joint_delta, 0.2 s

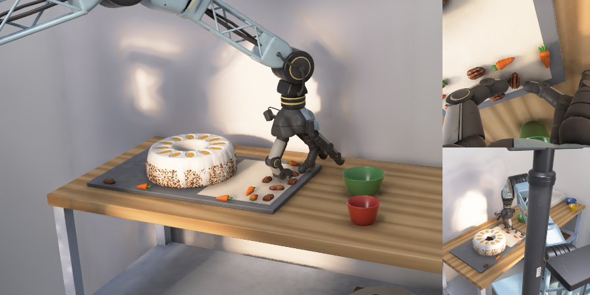R joints 11 71 -8 56 10 54 -15, 915 -215 14, 0 0 -100, 100 -7 0, 26, tips 0 -26 157, 30 125 157, 0 23 159, -30 125 157. Torso joints 606. Base. Camera -303 -1434 669, 60 74 -32, 76 -64 -6

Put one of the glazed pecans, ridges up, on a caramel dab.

R500498500504500498500498t500501500i500493506m500498500r500493506 B500500500
